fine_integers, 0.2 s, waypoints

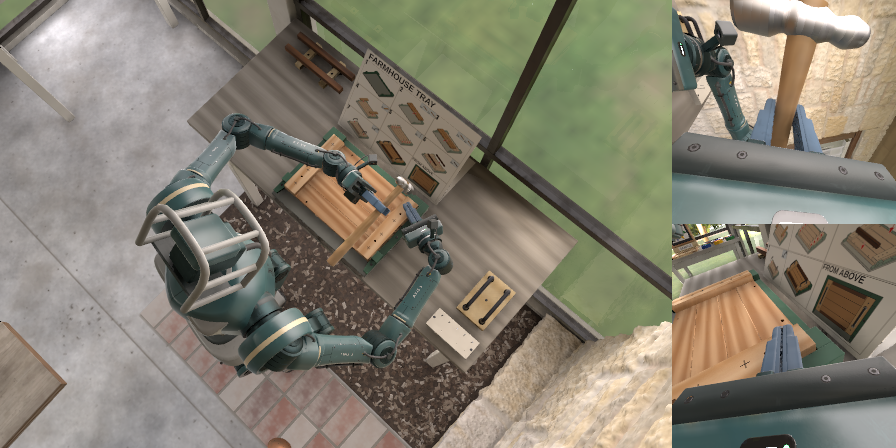R 574 -87 67, 21 94 -29, 98 -22 1, 1. L 475 -87 242, 8 -98 20, -31 17 94, 23. Base. Camera 164 -442 1744, 12 26 -96, 80 -60 -6
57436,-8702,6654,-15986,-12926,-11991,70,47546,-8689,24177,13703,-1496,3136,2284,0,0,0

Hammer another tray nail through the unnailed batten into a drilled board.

57435,-8697,6515,-16061,-13004,-11953,1270,47669,-8742,24239,13684,-1533,3164,99,-15,-5,0
